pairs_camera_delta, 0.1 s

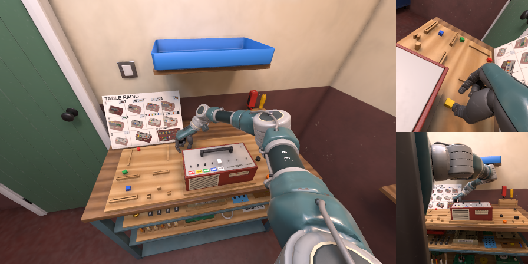R -73 95 748, -5 89 46, -99 2 -13, 11, tips 15 28 124, 15 65 125, 7 44 74, -10 40 66, -22 39 59. Base. Head -31 40. Camera 630, 0 -77 -64

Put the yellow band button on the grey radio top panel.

position x=+0 y=+3 z=+3 rotation rx=+0.1 ry=-0.2 rz=-0.1 grip=+1 thumb thumb_x=+0 thumb_y=+0 thumb_z=+0 index index_x=+0 index_y=+0 index_z=+0 middle middle_x=+0 middle_y=+0 middle_z=+0 ring ring_x=+0 ring_y=+0 ring_z=+0 little little_x=+0 little_y=+0 little_z=+0 | base forward=+0 left=+0 turn_left=+0.0
